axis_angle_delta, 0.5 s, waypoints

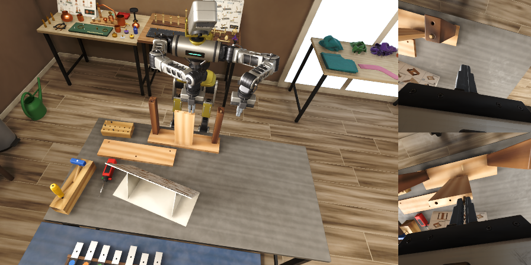R 511 53 1086, 0 0 -100, -3 100 0, 6. L 503 294 1109, 0 0 -100, -3 100 0, 0. Base. Camera 1321 153 1921, -63 -4 -78, -15 99 8

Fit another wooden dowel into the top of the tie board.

right position: -0.1 -0.1 -1.4; rotation: 0.21 -0.97 -0.13 0.3; gripper: 0.0
left position: 0.0 0.0 0.0; rotation: 0.39 0.48 0.79 0.5
base: -0.1 0.0 0.0
